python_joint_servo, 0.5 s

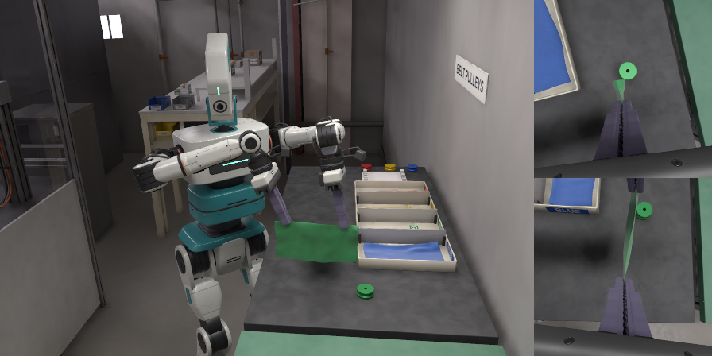R joints 104 25 -81 92 -86 84 23, 518 -24 205, 26 26 -93, 71 -70 0, 2. L joints 106 9 -89 50 -90 94 86, 637 99 204, 23 4 -97, 70 -70 14, 2. Torso joints 373. Base. Camera 1644 -703 844, -82 45 -36, 50 86 -5
right.servo_j([1.807, 0.444, -1.415, 1.612, -1.497, 1.467, 0.408])
right.gripper.move(0.002)
left.servo_j([1.855, 0.156, -1.552, 0.864, -1.579, 1.647, 1.508])
left.gripper.move(0.002)
torso.move(0.373)
base.move(0.000, 0.000, 0.000)

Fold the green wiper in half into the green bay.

right.servo_j([1.806, 0.442, -1.415, 1.610, -1.498, 1.466, 0.408])
right.gripper.move(0.005)
left.servo_j([1.853, 0.158, -1.552, 0.866, -1.580, 1.646, 1.508])
left.gripper.move(0.004)
base.move(0.001, 0.000, 0.018)
